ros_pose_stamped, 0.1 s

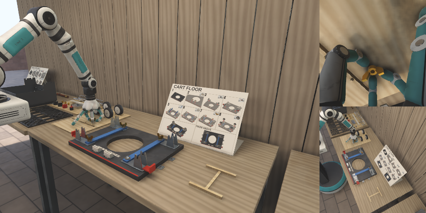R 563 58 7, 0 0 -100, 4 -100 0, 33, tips 0 -24 132, 112 -36 130, 15 20 132, -14 20 132, -113 -36 129. Base. Camera -150 -1007 464, 77 57 -28, 60 -80 1
pose: {position: {x: 0.5625, y: 0.0584, z: 0.0071}, orientation: {x: 1.000, y: 0.018, z: 0.000, w: 0.002}}
gripper: {position: 0.0332}
thumb: {thumb_x: 0.0000, thumb_y: -0.0245, thumb_z: 0.1321}
index: {index_x: 0.1116, index_y: -0.0361, index_z: 0.1304}
middle: {middle_x: 0.0147, middle_y: 0.0201, middle_z: 0.1323}
ring: {ring_x: -0.0143, ring_y: 0.0199, ring_z: 0.1323}
little: {little_x: -0.1126, little_y: -0.0364, little_z: 0.1295}
base: {forward: 0.0000, left: 0.0000, turn_left: 0.000}

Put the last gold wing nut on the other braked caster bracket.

pose: {position: {x: 0.5625, y: 0.0583, z: 0.0071}, orientation: {x: 1.000, y: 0.018, z: 0.000, w: 0.001}}
gripper: {position: 0.0299}
thumb: {thumb_x: 0.0000, thumb_y: -0.0220, thumb_z: 0.1321}
index: {index_x: 0.1133, index_y: -0.0365, index_z: 0.1286}
middle: {middle_x: 0.0127, middle_y: 0.0176, middle_z: 0.1323}
ring: {ring_x: -0.0123, ring_y: 0.0174, ring_z: 0.1323}
little: {little_x: -0.1125, little_y: -0.0364, little_z: 0.1296}
base: {forward: 0.0000, left: 0.0001, turn_left: 0.000}
